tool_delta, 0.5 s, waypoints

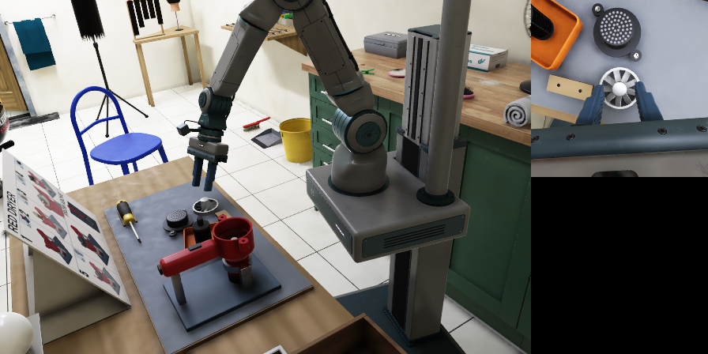R -223 559 1014, -27 92 -30, -75 0 66, 39. Base. Camera 647, -4 48 88, 100 9 0

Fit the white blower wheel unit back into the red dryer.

R482497543500500500500 B500500500
